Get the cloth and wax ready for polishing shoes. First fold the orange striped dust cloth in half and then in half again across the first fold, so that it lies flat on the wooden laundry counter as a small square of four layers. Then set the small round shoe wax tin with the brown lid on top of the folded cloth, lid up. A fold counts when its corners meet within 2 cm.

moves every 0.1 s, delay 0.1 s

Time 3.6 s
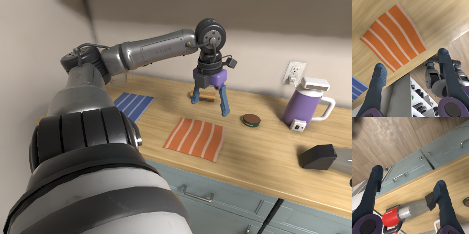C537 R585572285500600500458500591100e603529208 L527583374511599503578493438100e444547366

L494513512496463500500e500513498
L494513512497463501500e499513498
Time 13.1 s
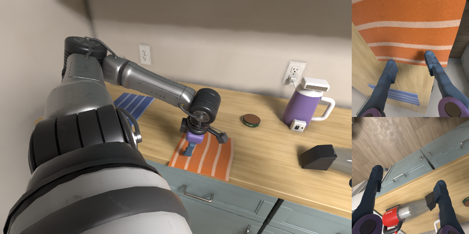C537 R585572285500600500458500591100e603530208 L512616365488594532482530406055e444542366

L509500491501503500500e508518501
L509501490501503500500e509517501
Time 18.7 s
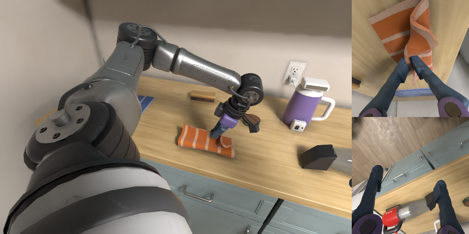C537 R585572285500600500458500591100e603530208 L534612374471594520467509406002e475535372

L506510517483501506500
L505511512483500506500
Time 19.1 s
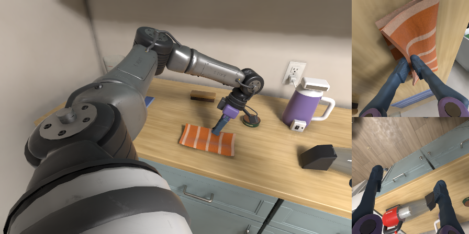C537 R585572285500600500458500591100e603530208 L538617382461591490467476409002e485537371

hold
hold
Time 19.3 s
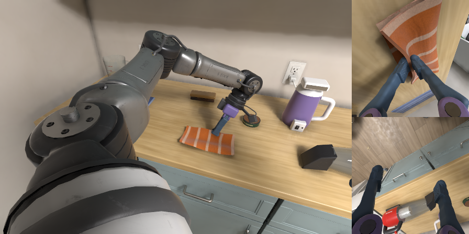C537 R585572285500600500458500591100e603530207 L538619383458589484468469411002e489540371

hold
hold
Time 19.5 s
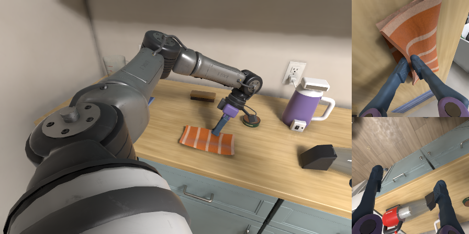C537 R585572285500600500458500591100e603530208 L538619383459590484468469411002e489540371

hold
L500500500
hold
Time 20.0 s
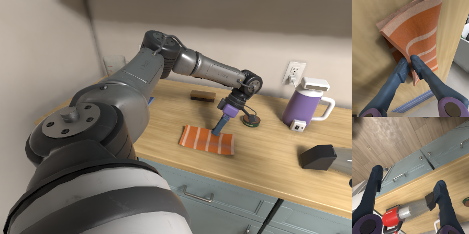C537 R585572285500600500458500591100e603530208 L538619383459590484468469410002e489540371

hold
hold
L500500500500500501540
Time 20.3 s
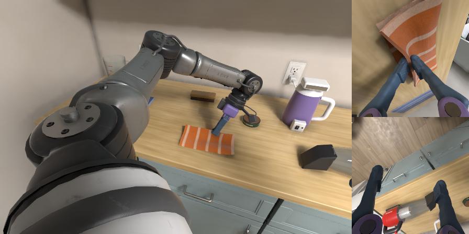C537 R585572285500600500458500591100e603530208 L538619383459590484468469410002e489540371

L500500500500500501540
L500500500499500500540
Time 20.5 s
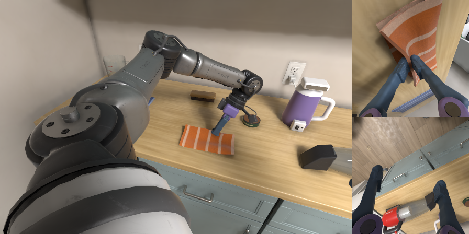C537 R585572285500600500458500591100e603530208 L538619383458589484468469410008e489540371

L500500500499501500537
L500500500500500500500
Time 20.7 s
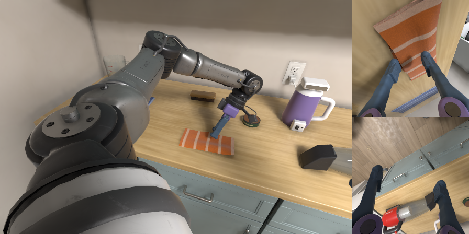C537 R585572285500600500458500591100e603530208 L538619383458589484468468411049e489540371

hold
L500499501502500499500
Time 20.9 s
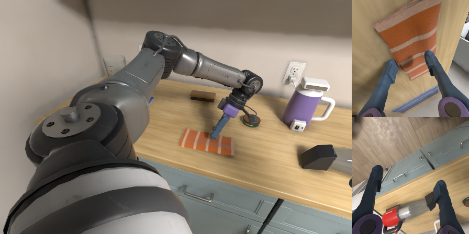C537 R585572285500600500458500591100e603530208 L538619383458589484468469411055e490540371

L501492504507500497500
L502485506511499495500
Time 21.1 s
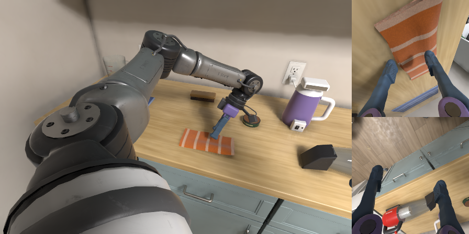C537 R585572285500600500458500591100e603530208 L538618383459590486467471410055e489540371

L499484503511493494500
L496489498508487493500
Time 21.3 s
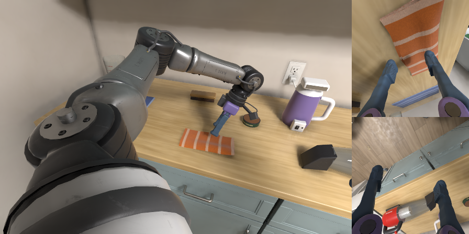C537 R585572285500600500458500591100e603530208 L538614384463593494468481407055e486537371

L495493495506485492500
L495497495505485492500
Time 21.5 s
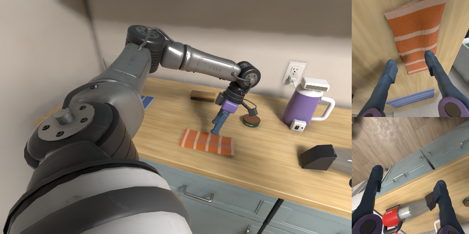C537 R585572285500600500458500591100e603530208 L537612384469595495478488403055e480536372

L495501495504485492500
L494505495503484492500
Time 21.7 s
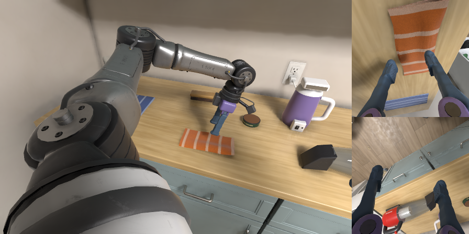C537 R585572285500600500458500591100e603530208 L536612383476597496489493401055e475536372

L494506495503484492500
L494506495503484493500
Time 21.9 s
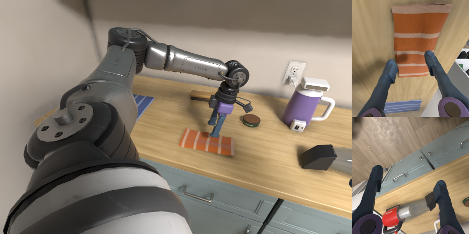C537 R585572285500600500458500591100e603530208 L535613382483598496501496400055e469537372

L494506495503484493500
L494507495503484493500
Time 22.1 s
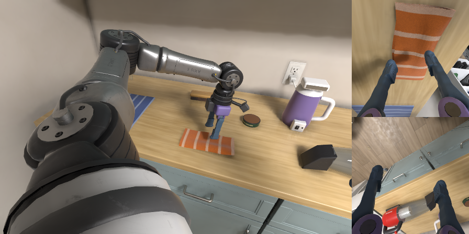C537 R585572285500600500458500591100e603530208 L533614380489599496513498401055e464538371

L494507495503484492500
L494507496503485493500
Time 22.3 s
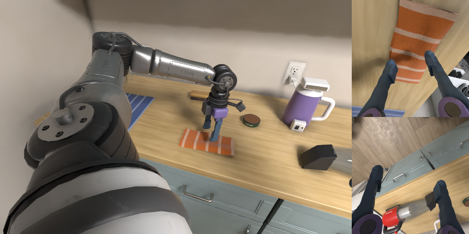C537 R585572285500600500458500591100e603530208 L532616379495600498526499403055e460539371

L496513497502487496500
L499518497500491499500
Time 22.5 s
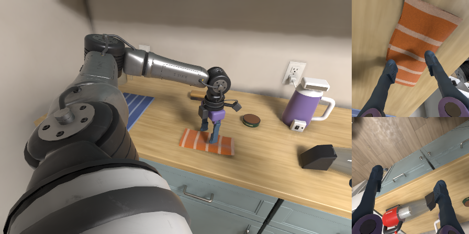C537 R585572285500600500458500591100e603530208 L531618378500600500537500407055e455540370

L500518499500496500500
L500514500
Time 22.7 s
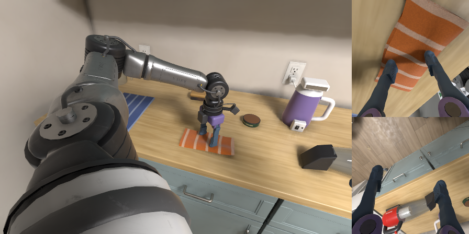C537 R585572285500600500458500591100e603530208 L531621378500600500541500409055e455541370

L500507500500500500500
hold
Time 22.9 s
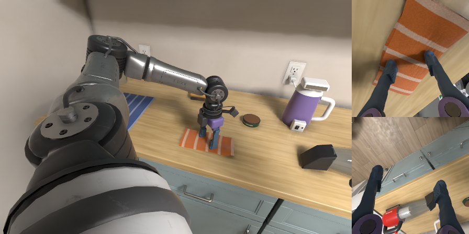C537 R585572285500600500458500591100e603530208 L531624378500600500542500409056e456541370

hold
L499503500499514500500e502498501
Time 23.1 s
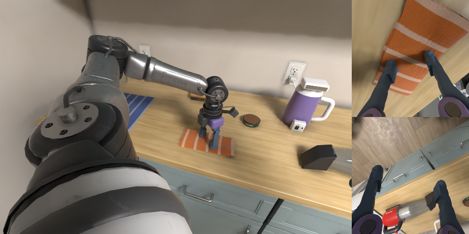C537 R585572285500600500458500591100e603530208 L531624378500600500542500409055e456541370

L499503500499530500500
L500504500499540500500
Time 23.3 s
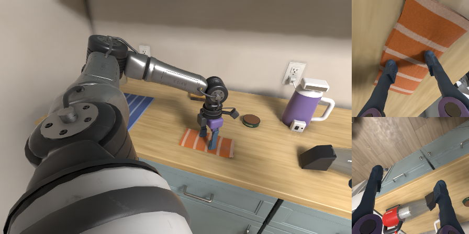C537 R585573285500600500458500591100e603530208 L531625378500600500529500404055e456542370

L500503500499545500500
L500503500499547500500
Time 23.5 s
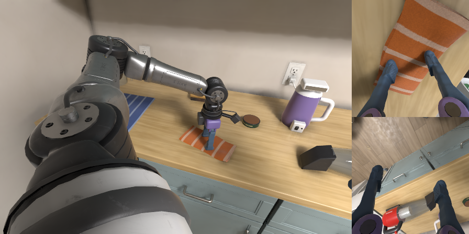C537 R585573285500600500458500591100e603530208 L531625378500600500506500400055e456542370

L500503500499548500500
L500503499499548501500
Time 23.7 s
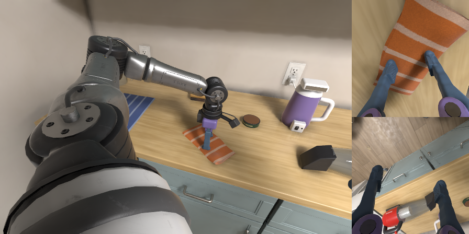C537 R585573285500600500458500591100e603530208 L531625378500600500471500404055e456542370

L499503498500544501500
L497503490499534500500
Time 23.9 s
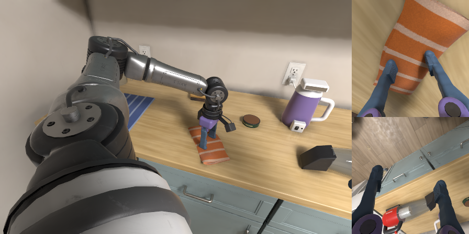C537 R585573285500600500458500591100e603530208 L531625378500600500440500420055e456542370

L494503480499524500500
L492503473499519501500
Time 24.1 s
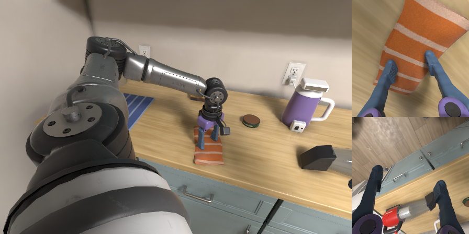C537 R585573285500600500458500591100e603530208 L530625375501600500418501442055e455542370

L491503473499517501500
L494503480499512501500
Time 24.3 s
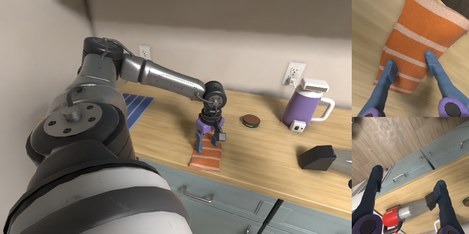C537 R585573285500600500458500591100e603530208 L529625370501600500411501454055e453542370

L496502489500505501500
L497497494505498502500
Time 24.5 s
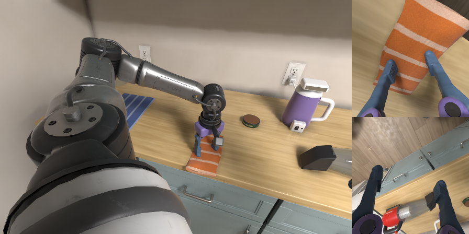C537 R585573285500600500458500591100e603530208 L528625366501600500408501460055e452542369

L497490495511493503500
L498486493514490502500
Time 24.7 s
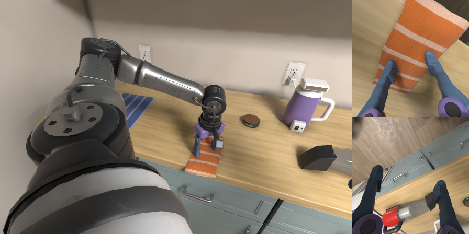C537 R585573285500600500458500591100e603530207 L527624365499600506410502457055e452542369

Re499500500 L498487490514489502500e509495503
L497489487513489501500e513494503
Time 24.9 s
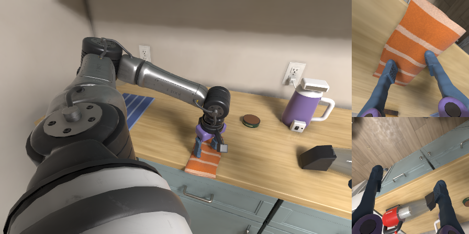C537 R585573285500600500458500591100e603530208 L527621364498599514413505452055e453542369

L496490485513489500500
L494494482513489500500
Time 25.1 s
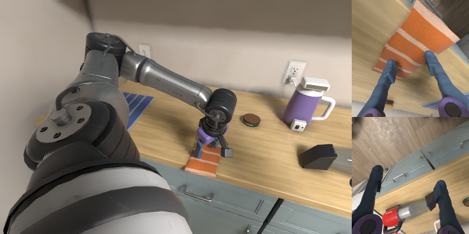C537 R585572285500600500458500591100e603529208 L526617360495596526418511444055e455540370

L494497482514489500500
L495499482514489499500
